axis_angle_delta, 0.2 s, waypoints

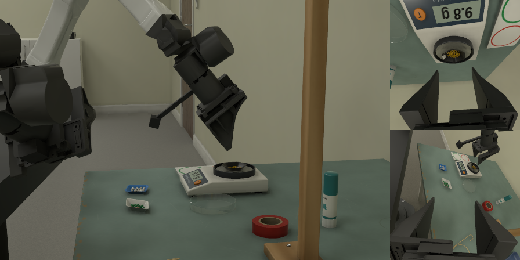R 267 -193 211, 35 80 -48, 92 -19 35, 75. L 514 149 100, 61 8 -79, -15 99 -2, 61. Camera 473 -1051 367, -2 98 -20, 100 2 0

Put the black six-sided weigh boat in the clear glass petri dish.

left position: 0.4 0.0 -0.8; rotation: 0.88 0.47 0.08 0.7
